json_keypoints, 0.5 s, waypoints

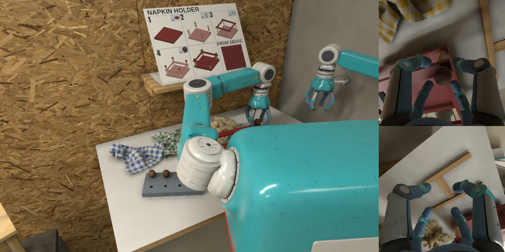R 520 -256 173, 0 0 -100, -58 82 0, 51, tips 0 -32 123, 32 0 123, 0 32 123, -32 0 123. L 495 4 123, -1 1 -100, 70 -72 -1, 48, tips 0 31 123, 31 0 123, 0 -31 123, -30 0 123. Base. Camera -369 307 603, 87 -2 -49, -4 -100 -4
{"right": {"points": [519.2, -255.4, 293.2, 539.8, -284.7, 173.3, 499.2, -227.0, 173.0], "thumb": [0.0, -31.9, 123.2], "index": [32.1, 0.0, 122.9], "middle": [0.0, 32.1, 122.8], "ring": [-31.7, 0.0, 122.6]}, "left": {"points": [496.1, 3.0, 243.2, 518.9, -20.8, 123.0, 471.7, 28.1, 123.5], "thumb": [0.0, 30.6, 122.8], "index": [30.8, 0.0, 123.1], "middle": [0.0, -30.8, 123.0], "ring": [-30.3, 0.0, 123.3]}, "base": [0.0, 0.0, 0.000]}

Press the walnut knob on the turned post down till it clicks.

{"right": {"points": [519.3, -256.1, 293.1, 539.4, -284.7, 173.1, 498.8, -227.1, 173.2], "thumb": [0.0, -31.8, 123.2], "index": [32.5, 0.0, 123.0], "middle": [0.0, 32.0, 122.9], "ring": [-31.6, 0.0, 122.7]}, "left": {"points": [496.4, 1.6, 246.9, 509.6, -12.0, 126.8, 481.9, 16.7, 127.1], "thumb": [0.0, 14.4, 121.4], "index": [11.7, 0.0, 120.4], "middle": [0.0, -11.7, 120.3], "ring": [-11.4, 0.0, 120.1]}, "base": [0.4, 0.0, 0.000]}
